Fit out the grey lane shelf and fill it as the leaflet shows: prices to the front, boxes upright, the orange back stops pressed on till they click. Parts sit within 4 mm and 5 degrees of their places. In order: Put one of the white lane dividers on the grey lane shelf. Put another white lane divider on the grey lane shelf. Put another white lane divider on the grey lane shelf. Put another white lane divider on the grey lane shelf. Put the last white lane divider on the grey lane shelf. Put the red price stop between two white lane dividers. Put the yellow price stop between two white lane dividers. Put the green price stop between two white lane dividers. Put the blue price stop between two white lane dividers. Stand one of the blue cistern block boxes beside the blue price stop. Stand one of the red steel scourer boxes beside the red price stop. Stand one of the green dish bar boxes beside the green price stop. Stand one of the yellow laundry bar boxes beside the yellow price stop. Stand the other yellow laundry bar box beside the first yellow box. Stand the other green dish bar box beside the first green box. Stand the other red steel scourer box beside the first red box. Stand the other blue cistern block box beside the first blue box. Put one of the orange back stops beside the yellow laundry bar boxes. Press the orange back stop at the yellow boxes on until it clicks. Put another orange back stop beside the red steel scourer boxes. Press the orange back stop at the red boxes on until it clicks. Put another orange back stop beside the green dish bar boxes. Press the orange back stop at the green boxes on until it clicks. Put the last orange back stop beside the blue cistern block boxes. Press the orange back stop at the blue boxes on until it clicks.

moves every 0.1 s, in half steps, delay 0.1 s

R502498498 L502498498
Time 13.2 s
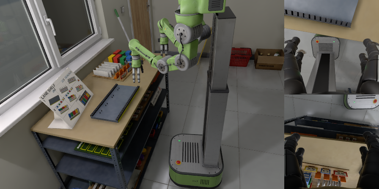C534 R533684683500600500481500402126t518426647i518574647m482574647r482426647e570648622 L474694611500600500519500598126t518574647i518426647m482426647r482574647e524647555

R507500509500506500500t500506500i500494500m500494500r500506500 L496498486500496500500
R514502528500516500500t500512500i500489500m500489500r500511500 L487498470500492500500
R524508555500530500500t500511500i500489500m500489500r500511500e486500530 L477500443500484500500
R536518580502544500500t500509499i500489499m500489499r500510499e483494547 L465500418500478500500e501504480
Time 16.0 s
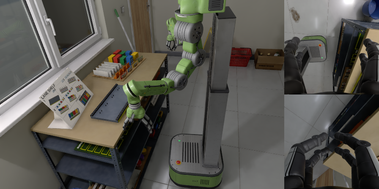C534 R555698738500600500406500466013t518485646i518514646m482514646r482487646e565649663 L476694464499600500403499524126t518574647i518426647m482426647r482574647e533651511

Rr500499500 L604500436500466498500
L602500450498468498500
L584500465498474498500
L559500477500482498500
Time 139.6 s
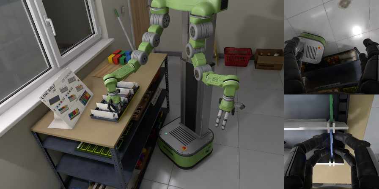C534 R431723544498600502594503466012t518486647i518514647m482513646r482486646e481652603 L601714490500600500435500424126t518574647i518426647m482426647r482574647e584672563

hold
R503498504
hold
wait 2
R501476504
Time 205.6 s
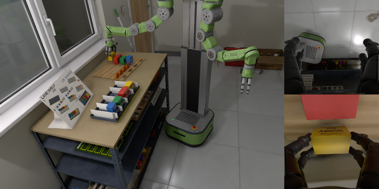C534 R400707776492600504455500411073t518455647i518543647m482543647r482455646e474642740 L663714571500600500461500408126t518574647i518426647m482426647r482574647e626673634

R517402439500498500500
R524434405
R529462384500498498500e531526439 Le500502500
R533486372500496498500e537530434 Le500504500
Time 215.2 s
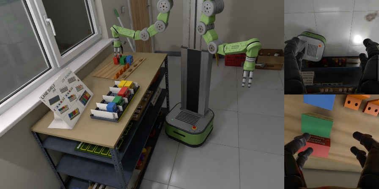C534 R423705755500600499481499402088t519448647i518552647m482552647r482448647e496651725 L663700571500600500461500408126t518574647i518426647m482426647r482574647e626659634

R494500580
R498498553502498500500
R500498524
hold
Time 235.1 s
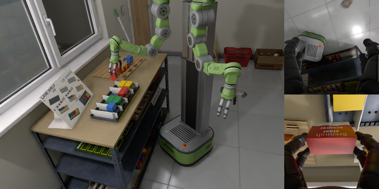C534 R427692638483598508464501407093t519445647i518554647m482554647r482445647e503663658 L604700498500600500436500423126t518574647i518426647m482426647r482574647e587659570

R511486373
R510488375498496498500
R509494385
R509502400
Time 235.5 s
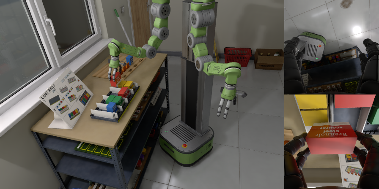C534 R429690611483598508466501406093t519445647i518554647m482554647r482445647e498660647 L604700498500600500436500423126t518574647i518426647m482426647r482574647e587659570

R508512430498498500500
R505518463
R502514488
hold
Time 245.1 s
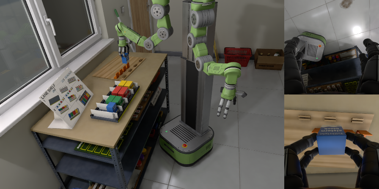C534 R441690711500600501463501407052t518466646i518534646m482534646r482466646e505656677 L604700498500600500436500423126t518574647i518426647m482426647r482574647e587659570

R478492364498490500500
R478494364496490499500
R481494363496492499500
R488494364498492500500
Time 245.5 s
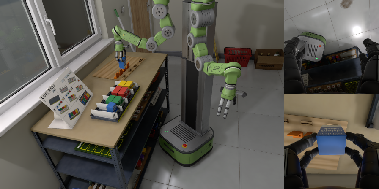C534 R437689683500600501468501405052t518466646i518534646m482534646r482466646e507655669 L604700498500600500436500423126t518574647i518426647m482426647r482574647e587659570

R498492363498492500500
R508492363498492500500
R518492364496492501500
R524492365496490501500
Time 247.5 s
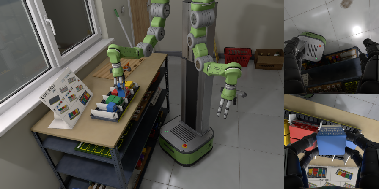C534 R444684565501600500493500400052t518466646i518534646m482534646r482466646e490645621 L604700498500600500436500423126t518574647i518426647m482426647r482574647e587659570

Re505460505
hold
R501498504
hold
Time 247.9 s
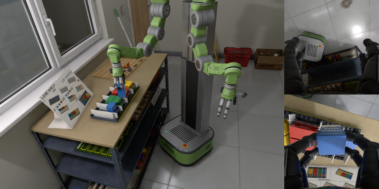C534 R444684565500600500493500400052t518466646i518534646m482534646r482466646e490645621 L604700498500600500436500423126t518574647i518426647m482426647r482574647e587659570

hold
hold
R501498504 B503502498
B510509491
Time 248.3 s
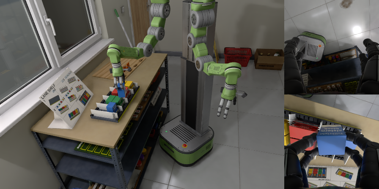C534 R444684565500600499493500400052t518466646i518534646m482534646r482466646e490645622 L604700498500600500436500423126t518574647i518426647m482426647r482574647e587659570

B520518480
B531527470
R496504488502500500500 B540534462
B546540457
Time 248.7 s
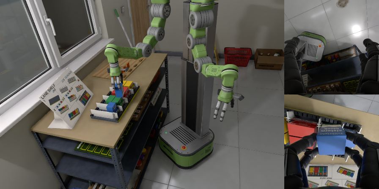C534 R439683564500600499487499401052t518466646i518534646m482534646r482466646e487645616 L596699489500600499432499427126t518574647i518426647m482426647r482574647e582659560

B548542454
B548541455
B544537458
B538532463
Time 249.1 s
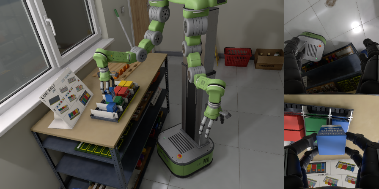C534 R422684554501600500475500403052t518466646i518534646m482534646r482466646e478645602 L569701459500600501423500436126t518574647i518426647m482426647r482574647e565659534

B529525471
B519517481
hold
hold
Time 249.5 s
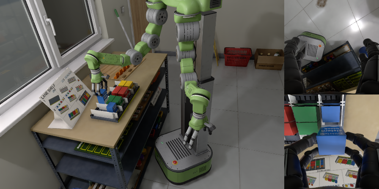C534 R411684551501600500467500406052t518466646i518534646m482534646r482466646e472645594 L549701445500600500418500443126t518574647i518426647m482426647r482574647e552659520

hold
hold
hold
hold
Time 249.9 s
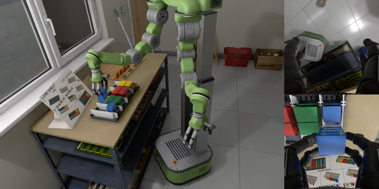C534 R412683553500600499466499406052t518466646i518534646m482534646r482466646e472645594 L550700446500600500418500443126t518574647i518426647m482426647r482574647e552659519

hold
hold
hold
hold
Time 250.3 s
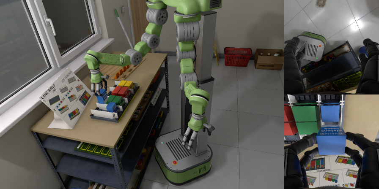C534 R411684551501600500466500406052t518466646i518534646m482534646r482466646e471645594 L549701444500600500418500443126t518574647i518426647m482426647r482574647e552659519

hold
R503504504
R502512502
R504518501
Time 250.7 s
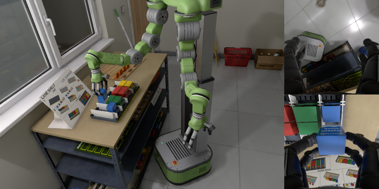C534 R412684552500600500466500406052t518466646i518534646m482534646r482466646e472645594 L549700445500600500418500443126t518574647i518426647m482426647r482574647e552659519

R505516503
R505510505
hold
R501498504
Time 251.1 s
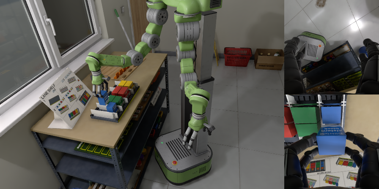C534 R412688552500600500466500406052t518466646i518534646m482534646r482466646e473647595 L549700445500600500418500443126t518574647i518426647m482426647r482574647e552659519

hold
R500500502
R500516500498500502500
R500532500
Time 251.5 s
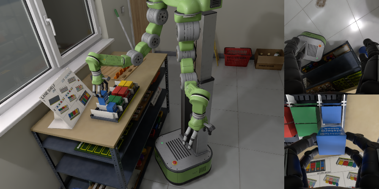C534 R412688552500600500466500406052t518466646i518534646m482534646r482466646e473647595 L549700445500600500418500443126t518574647i518426647m482426647r482574647e552659519

R502548502
R503554504
R503558504
R501558504
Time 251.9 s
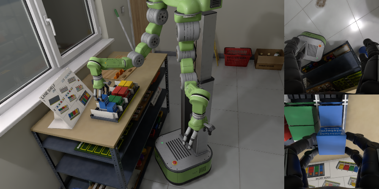C534 R412697552500600499466499406052t518466646i518534646m482534646r482466646e474651595 L549700445500600500418500443126t518574647i518426647m482426647r482574647e552659519

R500552502
R502544502
R502530502
R503518504
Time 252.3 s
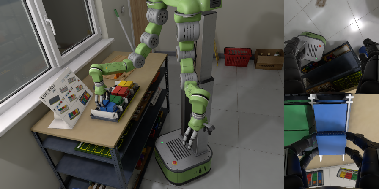C534 R412709551500600499466499406052t518466646i518534646m482534646r482466646e475653596 L549700445500600500418500443126t518574647i518426647m482426647r482574647e552659519

R501506504
R503502504
hold
hold
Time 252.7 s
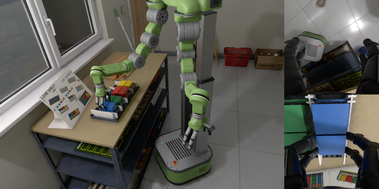C534 R412711552499600499466499406052t518466646i518534646m482534646r482466646e475654596 L549700445500600500418500443126t518574647i518426647m482426647r482574647e552659519

Rt500507499i500489498m500489498r500511498
R501498504t500500501i500499500m500499500r500500501
Rt500499500i500501500m500501500r500499500
Rt500499500i500501500m500501500r500499500
Rt500498499i500502500m500502500r500498499
R502498502r500498500
R502494502
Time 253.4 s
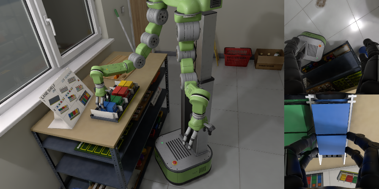C534 R412711552499600499467499406058t518463646i518537646m482537646r482463646e475654597 L549700445500600500418500443126t518574647i518426647m482426647r482574647e552659519

R500478502
R501456504t500502501i500498501m500498501r500503501
R501428508500498500500t500508501i500492501m500492501r500508501
R503414522500494500500t500511500i500488500m500488500r500512500
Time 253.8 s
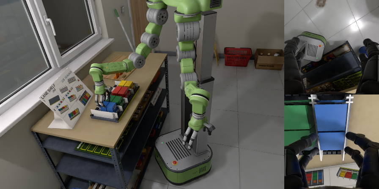C534 R412705552499600499467499406058t518463646i518537647m482537647r482463647e475654596 L549700445500600500418500443126t518574647i518426647m482426647r482574647e552659519

R505432562500482500500t500512500i500488500m500488500r500512500
R510464606502468500500t500512500i500487500m500487500r500513500
R511488630502460498500t500511500i500488500m500488500r500512500
R510496634502460498500t500503500i500495499m500495499r500505499
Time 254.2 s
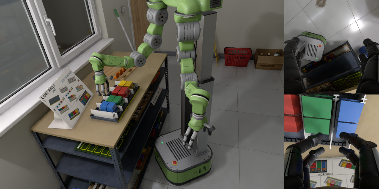C534 R413693566498600499482498402028t518478647i518522647m482522647r482477647e477654602 L549701445500600500418500443126t518574647i518426647m482426647r482574647e552659519

R510500634502460498500t500508498i500487496m500487496r500513496
R510502634502460500500t500501500i500499500m500499500r500501500
R510502634504458499500t500506498i500492498m500492498r500509498
R510500634504458499500t500500501i500502502m500503502r500498502
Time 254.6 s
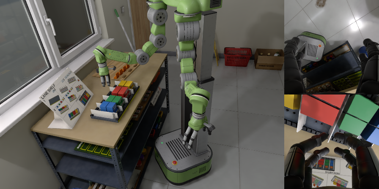C534 R415693594499600498510498401013t518484646i518514645m482514645r482486645e484656615 L549700445500600500418500443126t518574647i518426647m482426647r482574647e552659519

R512500634502458500500t500503499i500496499m500496499r500504499
R512502636502460500500t500507498i500489496m500489496r500510496
R510502636504460499500t500499501i500503501m500502501r500497501
R510500634504460499500
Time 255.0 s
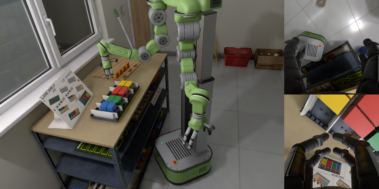C534 R417693621499600498539499408002t518490644i518507644m482507644r482492644e489655624 L549700445500600500418500443126t518574647i518426647m482426647r482574647e552659519

R512500634502458500500m500508503
R512500632502458500500i500504501e503474536 Le500502500
R512502634502458500500
R512500634502460502500m500501500
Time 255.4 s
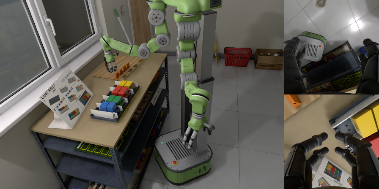C534 R418693648500600499564499423015t518485647i518515647m482515647r482485647e491652632 L549700445500600500418500443126t518574647i518426647m482426647r482574647e552659519

R512500634502460502500
R512502632504460499500
R510524618504464499500
R509550598502470502500
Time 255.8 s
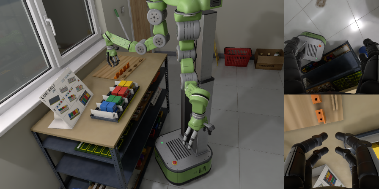C534 R420694675500600499583499444015t518485647i518516647m482515647r482485647e488648641 L549700445500600500418500443126t518574647i518426647m482426647r482574647e552659519

R507578558502482502500
R503590522
R502578502
R502552498
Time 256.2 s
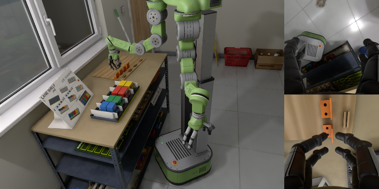C534 R421710685501600499588499453015t518485647i518516647m482515647r482484647e486651646 L549700445500600500418500443126t518574647i518426647m482426647r482574647e552659519

R502524498
hold
hold
R502500500
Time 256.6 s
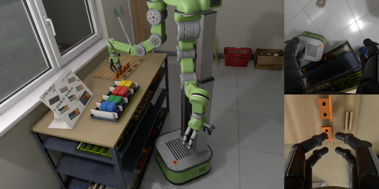C534 R421715685500600500588500453015t518485647i518516647m482515647r482484647e487653645 L549700445500600500418500443126t518574647i518426647m482426647r482574647e552659519

hold
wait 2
R502500498
hold
hold
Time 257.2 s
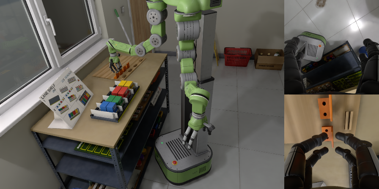C534 R421715684500600500588500453015t518485647i518516647m482515647r482484647e487654645 L549700445500600500418500443126t518574647i518426647m482426647r482574647e552659519

hold
R504510499500498500500
R506522497
R504530497498498500500
R502526500t500503500i500497500m500497500r500503500
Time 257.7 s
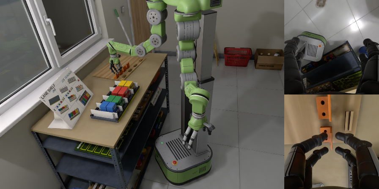C534 R421718684500600500589500454015t518485647i518516647m482515647r482484647e487654645 L549700445500600500418500443126t518574647i518426647m482426647r482574647e552659519

R502518502t500505500i500495500m500495500r500505500
R502508502t500505500r500505500
Rt500505500i500495500m500495500r500505500
Rt500505500i500495500m500495500r500505500
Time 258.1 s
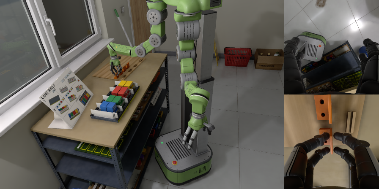C534 R421722684500600499589500454006t518490647i518511647m482511647r482489647e487655645 L549700445500600500418500443126t518574647i518426647m482426647r482574647e552659519

Rt500505500i500495500m500495500r500505500
Rt500501499i500499499m500499499r500501499
Rt500507496i500490495m500491495r500510495
Rt500512493i500482490m500482490r500518490
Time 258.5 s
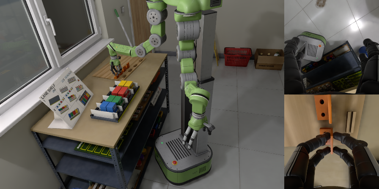C534 R421722684500600499589500454003t518492647i518510647m482509647r482491647e487655645 L549700445500600500418500443126t518574647i518426647m482426647r482574647e552659519

Rt500516492i500477488m500477488r500523488
hold
hold
R501486492
R499474480
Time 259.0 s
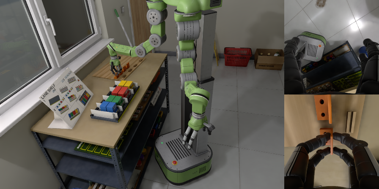C534 R421722684500600499589500454000t518493646i518508646m482508646r482492646e487655645 L549700445500600500418500443126t518574647i518426647m482426647r482574647e552659519

R497474456502498500500
R494484434502498502500
R490494421
R491504425500498502500
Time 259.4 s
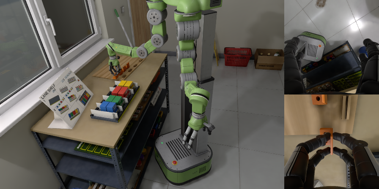C534 R420717674499600501589501455000t518493646i518508646m482508646r482492646e489656641 L549700445500600500418500443126t518574647i518426647m482426647r482574647e552659519

R494512446
R498516470
R500512490500500500500
hold
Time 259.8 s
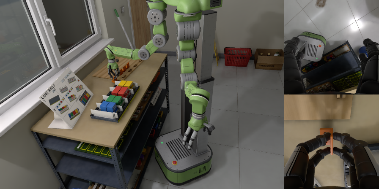C534 R418720664499600501590502456000t518493646i518508646m482508646r482492646e491658637 L549700445500600500418500443126t518574647i518426647m482426647r482574647e551659519

hold
hold
R502508500498500502500
R502516500
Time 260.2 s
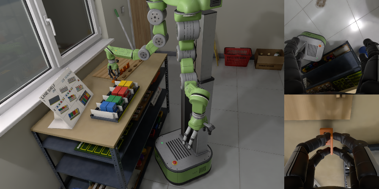C534 R418720664499600501590502456000t518493646i518508646m482508646r482492646e491658636 L549700445500600500418500443126t518574647i518426647m482426647r482574647e552659519

R502518500500500502500
R500514502
hold
hold
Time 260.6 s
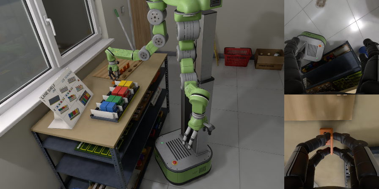C534 R418724664498600501590503456000t518493646i518508646m482508646r482492646e492659636 L549700445500600500418500443126t518574647i518426647m482426647r482574647e552659519

hold
Rt500511494i500483492m500484492r500516492
R502498500t500504499i500494498m500494498r500506498
Rt500499500i500501500m500501500r500499500
Rt500499500i500501500m500501500r500499500
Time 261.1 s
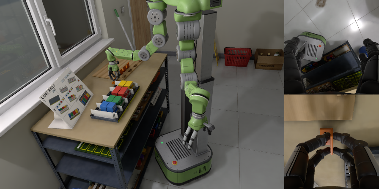C534 R418724664497600501590503456001t518492647i518509646m482508646r482492646e492659636 L549700445500600500418500443126t518574647i518426647m482426647r482574647e552659519

Rt500498500i500502500m500502500r500498500
Rt500498499i500502499m500502499r500498499
Rt500495500i500504500m500504500r500496500
Ri500504500m500504500r500496500
hold
